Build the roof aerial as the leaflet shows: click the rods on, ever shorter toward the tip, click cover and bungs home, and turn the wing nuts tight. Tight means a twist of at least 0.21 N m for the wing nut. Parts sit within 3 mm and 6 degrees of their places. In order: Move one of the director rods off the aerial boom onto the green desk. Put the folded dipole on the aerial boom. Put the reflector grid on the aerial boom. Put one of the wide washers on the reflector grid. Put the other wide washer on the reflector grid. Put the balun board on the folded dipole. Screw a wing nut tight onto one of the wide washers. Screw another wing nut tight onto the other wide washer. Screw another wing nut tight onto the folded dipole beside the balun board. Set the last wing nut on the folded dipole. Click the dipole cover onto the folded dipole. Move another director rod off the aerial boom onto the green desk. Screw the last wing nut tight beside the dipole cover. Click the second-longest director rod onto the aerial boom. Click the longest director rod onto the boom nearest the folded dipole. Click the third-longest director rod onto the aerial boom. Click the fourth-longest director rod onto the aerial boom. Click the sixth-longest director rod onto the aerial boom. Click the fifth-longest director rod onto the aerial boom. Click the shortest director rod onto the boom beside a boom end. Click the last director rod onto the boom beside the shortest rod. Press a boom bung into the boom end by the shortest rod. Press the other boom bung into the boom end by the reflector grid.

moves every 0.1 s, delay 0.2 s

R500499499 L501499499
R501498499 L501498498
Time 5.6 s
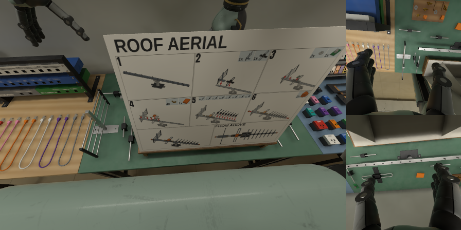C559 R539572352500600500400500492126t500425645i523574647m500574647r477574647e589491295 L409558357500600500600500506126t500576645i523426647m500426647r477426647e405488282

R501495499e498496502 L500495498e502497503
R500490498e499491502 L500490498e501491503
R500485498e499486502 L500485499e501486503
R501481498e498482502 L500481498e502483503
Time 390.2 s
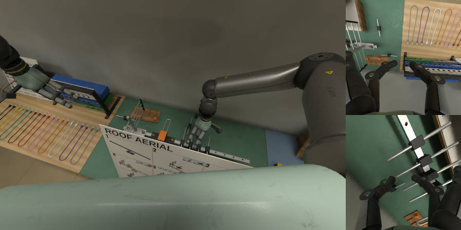C559 R541671324507599487439494421035t500473645i523602629m500526647r477602630e595560317 L373610336500600500404500527026t500523644i523398629m500479647r477398629e363527264

R494503516501461502500
R493503516501461502500
R493503515500462503500
R494504515499462503500e490504503
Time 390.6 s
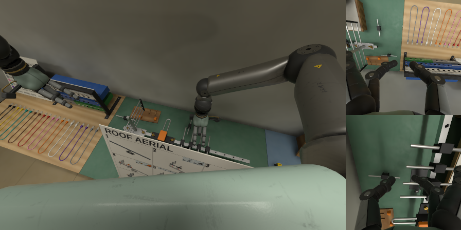C559 R538672331509599493494494400036t500473645i523602629m500526647r477602630e588557321 L373610336500600500404500527026t500523644i523398629m500479647r477398629e363527264

R494505515499461503500e492506502
R494506515499461503500e489502503
R494506516499460502500e488506503
R493508516498462502500e486507503
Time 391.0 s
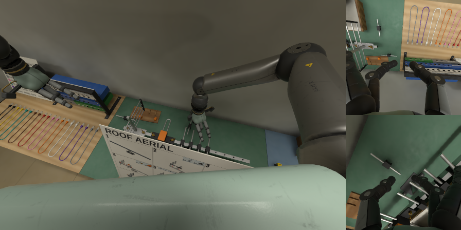C559 R534675338508600497550493414036t500473645i523602629m500526647r477602630e584557322 L373610336500600500404500527026t500523644i523398629m500479647r477398629e363527264

R492513518498466501500e485512502
R493518519499472501500e482518502
R495526514499483501500
R497531510500493501500
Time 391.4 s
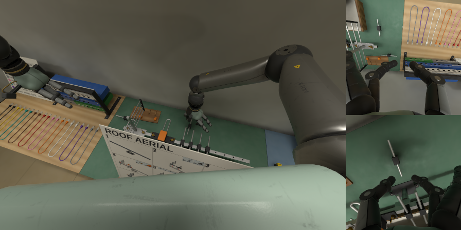C559 R531679346507600498588493454036t500473645i523602629m500526647r477602630e578560324 L373610336500600500404500527026t500523644i523398629m500479647r477398629e363527264

R500527504e489525497
R501519500e497523495
R502509499
hold
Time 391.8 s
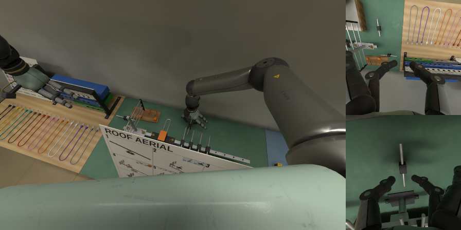C559 R529691351507600497595493469036t500473645i523602629m500526647r477602630e571570323 L374610336500600500404500528026t500523644i523398629m500479647r477398629e363527264

hold
hold
R502504499
R502510499t500502500m500498500
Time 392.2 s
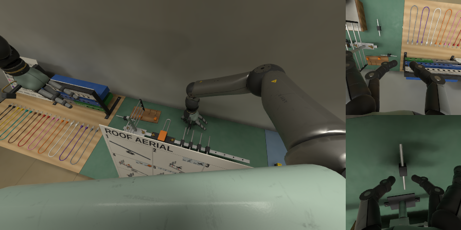C559 R529693351506600498595493468036t500473645i523602629m500526647r477602630e571573322 L373610336500600500404500527026t500523644i523398629m500479647r477398629e363527264

R502514499t500504499m500493498
R503515500t500501500m500498500
R502515499t500504500m500497500
R501512499t500506501m500495501
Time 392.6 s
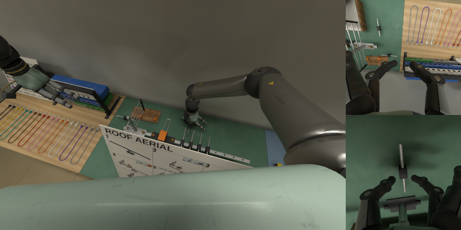C559 R529697351506600498595493468033t500474645i523602629m500524646r477602630e570575322 L373610336500600500404500527026t500523644i523398629m500479647r477398629e363527264

R501507498t500510500m500496500
Rt500505500m500495500
R501500499t500506500m500495500
Rt500506498m500491497
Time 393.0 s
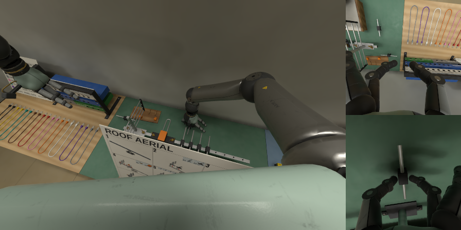C559 R530703351507600498595493468023t500479645i523602629m500519647r477602630e568579321 L373610336500600500404500527026t500523644i523398629m500479647r477398629e363527264

Rt500519491i500499502m500471486r500498502
R501499499t500531483i500496503m500457471r500494505
R501498499t500531482i500494505m500457470r500492506
R501493499i500494505m500456470r500493506
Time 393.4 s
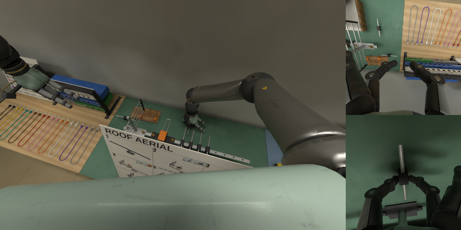C559 R530703351506600498595493468017t500482645i523602629m500517646r477602630e568579321 L373610336500600500404500527026t500523644i523398629m500479647r477398629e363527264

R501487499t500531482i500494505m500455469r500494505
R501481500t500532481i500494505m500453467r500493504
R502478499i500493505m500452466
R501479499t500533481i500493504r500497502
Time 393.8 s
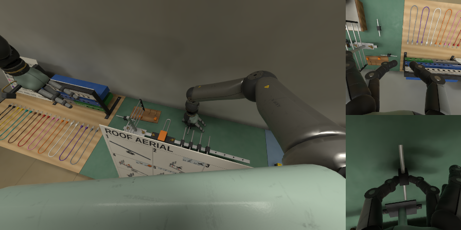C559 R530700351506600498595493468015t500484644i523596634m500517646r477594636e570577321 L373610336500600500404500527026t500523644i523398629m500479647r477398629e363527264

R501484498i500493504
R501492499t500532481i500493504m500453466r500503498
R501497499i500493504
Ri500493504
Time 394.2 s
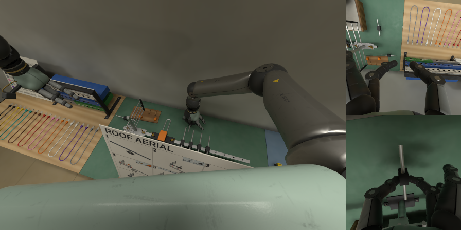C559 R530692351506600498595493468015t500484644i523588640m500516646r477586642e573572322 L373610336500600500404500527026t500523644i523398629m500479647r477398629e363527264

hold
B500500499
B500500491
B501501475
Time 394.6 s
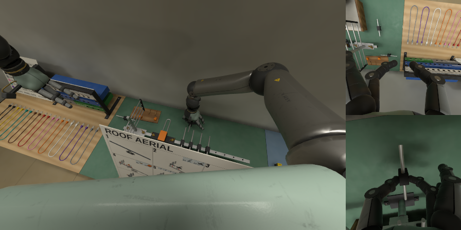C559 R530692351506600498595493468015t500484644i523580644m500516646r477585642e573572322 L373610336500600500404500527026t500523644i523398629m500479647r477398629e363527264

B501501458
B501501445
B501501436
B502501434
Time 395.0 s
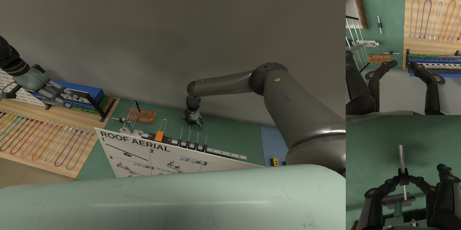C559 R530691351507600498595493468015t500484644i523579645m500516646r477585642e574572323 L374610336500600500404500527026t500523644i523398629m500479647r477398629e364527264

B502501437
B501501444
B500501456
B500501473
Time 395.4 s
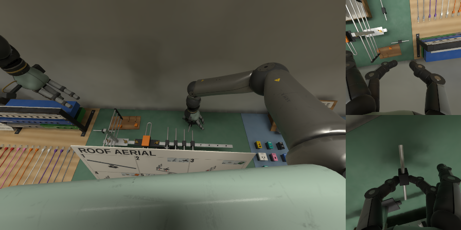C559 R530692351506600498595493468015t500484644i523579645m500516646r477585642e573572322 L373610336500600500404500528026t500523644i523398629m500479647r477398629e363526264

hold
hold
hold
hold
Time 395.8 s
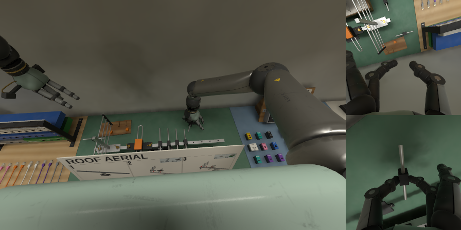C559 R530692351506600498595493468015t500484644i523579645m500516646r477585642e573572322 L373610336499600500404499527026t500523644i523398629m500479647r477398629e363527264

hold
hold
hold
hold
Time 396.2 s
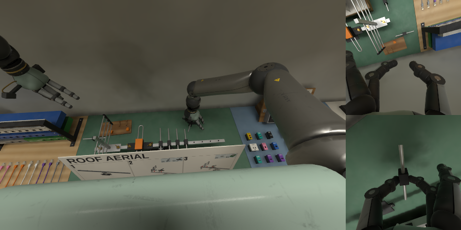C559 R530692351506600498595493468015t500484644i523579645m500516646r477585642e573572322 L374610336500600500404500527026t500523644i523398629m500479647r477398629e364527264

hold
R500493499
R500486499
R502479495
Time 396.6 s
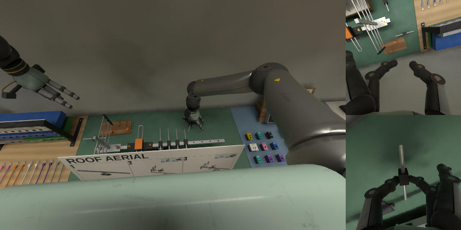C559 R530692351506600498595493468015t500484644i523579645m500516646r477585642e573572322 L373610336500600500404500528026t500523644i523398629m500479647r477398629e363527264

R504475489500499500500
R508474480500495500500
R511477471500491500500
R514479463499488500500
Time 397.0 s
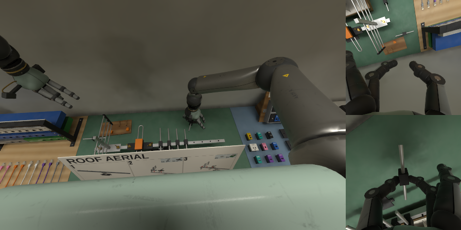C559 R530684349506600498595493469015t500484644i523579645m500516646r477586642e577566323 L374610336500600500404500527026t500523644i523398629m500479647r477398629e363527264

R516482459499486500500
R517484458500485500500
R516486459500485500500
R514488463499488500500
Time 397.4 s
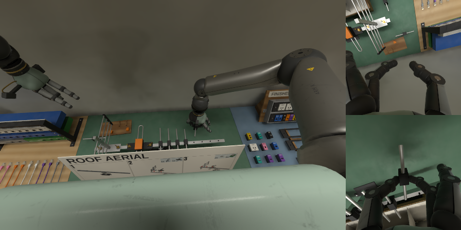C559 R535675335507600499599493485015t500484644i523579645m500516646r477586642e588559321 L373610336500600500404500527026t500523644i523398629m500479647r477398629e363527264

R513491469499491500500
R510497474499495500500e508498496
R508502479500497500500e504499498
R505508489e501505499
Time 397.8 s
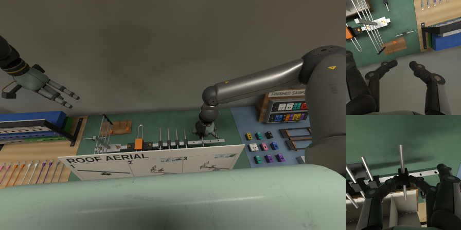C559 R541670319507600501600493504015t500484644i523579645m500516646r477586642e597556317 L373610336500600500404500527026t500523644i523398629m500479647r477398629e363527264

R502511496
R501508499
hold
hold
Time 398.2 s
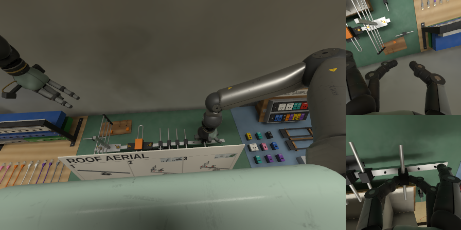C559 R543673314507600501600493507015t500484644i523579645m500516646r477586642e598558317 L373610336500600500404500527026t500523644i523398629m500479647r477398629e363527264

hold
R500502500
R499505500501499499500
R499506500
R500505499
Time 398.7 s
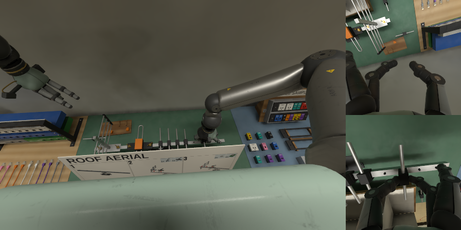C559 R543674314507600501600493507015t500484644i523579645m500516646r477586642e597558317 L373610336500600500404500527026t500523644i523398629m500479647r477398629e363527264

R501504499
R501504499
R501504499
R501505499
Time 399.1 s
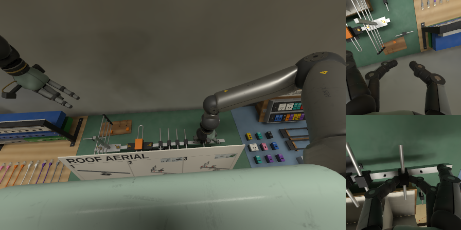C559 R542676314508600502599492507015t500484644i523579645m500516646r477586642e596560317 L373610336500600500404500527026t500523644i523398629m500479647r477398629e363527264

R501507499
R501508499e501512497
R501510499i500499500m500452465e504514496
R502512499e503514496
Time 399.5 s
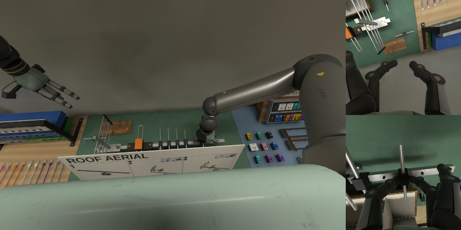C559 R542678315508600502599492507015t500485644i523579645m500517646r477586642e595562317 L373610336500600500404500527026t500523644i523398629m500479647r477398629e363527264

R502511499
R502510499
R502506499
R503501499
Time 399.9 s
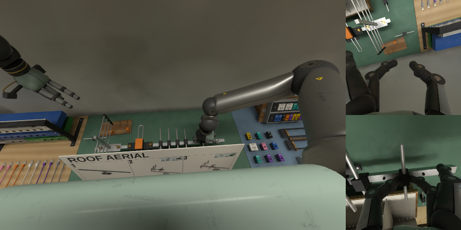C559 R542680316508600502599492507014t500486642i523578645m500518645r477586642e597565317 L373610337500600500404500527026t500523644i523398629m500479647r477398629e364527266

R502498499
R502497499
R502497499
hold
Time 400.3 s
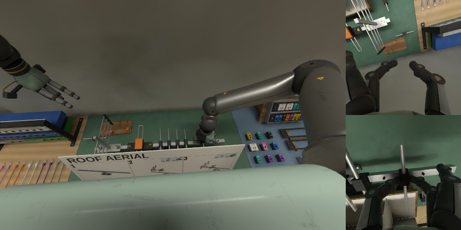C559 R542679315508600502599492507014t500486643i523578645m500518646r477586642e597565316 L374610336500600500404500527026t500523644i523398629m500479647r477398629e364527265

Rt500532481m500452466
hold
hold
Rt500517492m500472487r500501499
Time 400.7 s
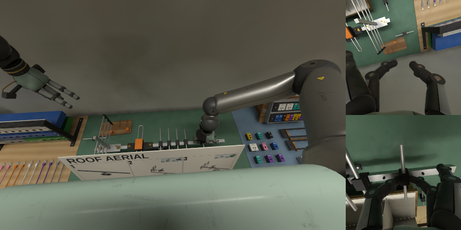C559 R542679314508600502599492507015t500485643i523578645m500518646r477586642e597565316 L373610336500600500404500527026t500523644i523398629m500479647r477398629e363527264

R501498499t500499500m500499500r500501500
Rm500501500
Rr500501499
Rt500500499
R501498499t500499500i500502499m500500499 L501500499t500502501m500498500
R501493499t500498500m500501500r500502499 L501505498t500505501m500495500
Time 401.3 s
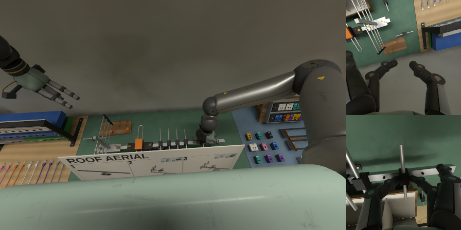C559 R542679314508600502599492507020t500483644i523578645m500520647r477586642e597565316 L373610336500600500404500527026t500523644i523398629m500479647r477398629e363527264

R502485500 L501512497500498500500
R509478504500501500500m500501500 L501521496500494500500t500504500
R518473508500503501500t500498500i500509496r500505496 L500527495500490500500
R527469514500505501500t500497501i500513492r500509493 L500532494500483499500
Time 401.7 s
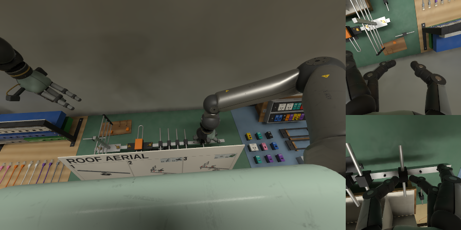C559 R543674315508600502599492507022t500481644i523579644m500521646r477588641e598563316 L373614336500600500403500525033t500526645i523398629m500475647r477398629e363528264

R533467518499508501500i500514492r500512491 L500534494501476499500
R537466520499511501500i500513491r500510492 L500538494501469499500
R539465520500513501500t500498501i500511492r500507494 L499540494501465499500
R539465521500513501500 L499542493501464499500
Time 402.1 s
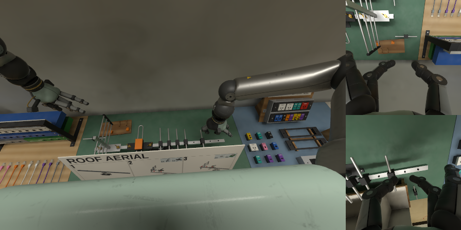C559 R555661322506600501600494498025t500479644i523593637m500521646r477597634e610553309 L373629334501600500400501496036t500528645i523398629m500474647r477398629e361534264

R538465521500513501500r500504496 L499542493501464499500
R538466520500514501500i500503498r500504496 L499542493501463499500e497524499
R538465521500514501500e515485479 L499542493502463499500e498525500
R538465521500513501500e511484483 L499542493502464499500e499522499
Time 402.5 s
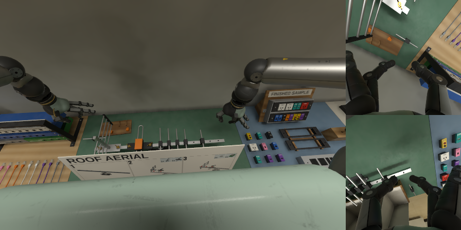C559 R571646331504600500597496478026t500477645i523601631m500521646r477598633e623545297 L372647332502600501417503445036t500528645i523398629m500474647r477398629e360543264

R538464521500513501500e508482486 L498542494502463499500e500519503
R538466520500514501500e505483488 L498541493502463499500
R539465521500514501500r500504496e502482491 L499541494502464500500
R538466520500512500500e500484495 L499541494502469500500
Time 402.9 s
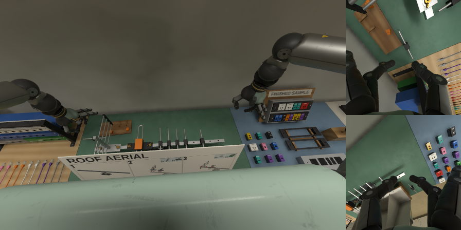C559 R587631340502600499591498458026t500477645i523601630m500521646r477598633e630539288 L371666329502600504459505409036t500528645i523398629m500474647r477398629e359552264

R536467520501511500500e498486498 L500539494502475500500
R532470518501508500500e496487501 L499537495501483500500
R527474514500505500500r500504496e494486503 L499533497501491500500
R520480510e493486505 L500525498
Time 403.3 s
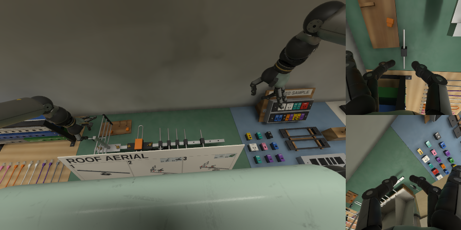C559 R603616349500600500582500443026t500477645i523601630m500521646r477598633e631532283 L371684327500600506501506400036t500528645i523398629m500474647r477398629e361560267

R514487506e494489504 L500517499501499500500
R507493502 L500508500
Rr500504496
hold
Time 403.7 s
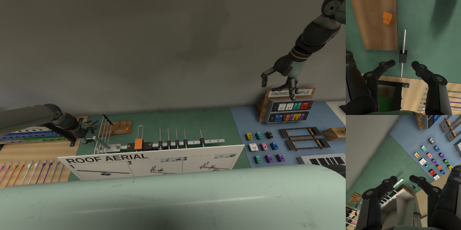C559 R611609353499600499580500440026t500477645i523601630m500521646r477598634e629527284 L371694327500600507506507400036t500528645i523398629m500474647r477398629e364566270

hold
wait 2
Rr500504497 L499499499
hold
hold
